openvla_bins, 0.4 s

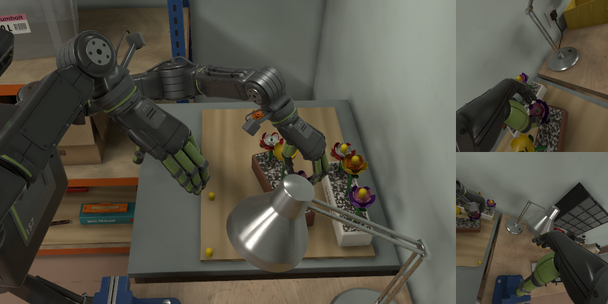R -94 25 833, 1 71 70, 93 26 -27, 96, tips 15 -12 123, 21 106 124, 4 106 125, -13 107 122, -28 104 102. L 162 51 1128, 1 73 68, -88 -32 36, 34, tips 15 -23 125, 24 -71 126, 6 -71 125, -10 -40 66, -22 -39 59. Base. Camera 998, 0 -71 -70

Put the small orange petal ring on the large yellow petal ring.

128 128 128 128 128 128 255 128 128 128 128 128 128 128 128 128 128 128 128 128 128 128 125 95 124 128 124 124 100 128 130 127 128 127 127 128 125 128 128 128 128 128 128 128 128 128 128
